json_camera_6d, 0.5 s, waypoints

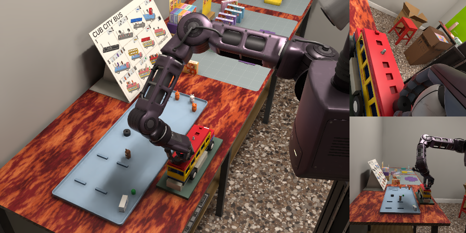R 11 121 1175, 0 75 66, 98 -14 16, 20, tips 13 22 104, 20 55 105, 6 55 105, -9 34 52, -17 33 47. Base. Camera 987, 0 -75 -66
{"arm": {"position": [0.011, 0.121, 1.175], "rotation": [-0.210, -0.647, 0.733, 0.978, -0.137, 0.159], "gripper": 0.020, "thumb": [0.013, 0.022, 0.104], "index": [0.020, 0.055, 0.105], "middle": [0.006, 0.055, 0.105], "ring": [-0.009, 0.034, 0.052], "little": [-0.017, 0.033, 0.047]}, "base": [0.000, 0.000, 0.000]}

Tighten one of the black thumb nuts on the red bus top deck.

{"arm": {"position": [0.011, 0.122, 1.176], "rotation": [0.555, -0.548, 0.626, 0.832, 0.369, -0.414], "gripper": 0.004, "thumb": [0.014, 0.034, 0.101], "index": [0.020, 0.050, 0.104], "middle": [0.005, 0.049, 0.103], "ring": [-0.008, 0.034, 0.048], "little": [-0.017, 0.033, 0.045]}, "base": [0.000, 0.000, 0.000]}
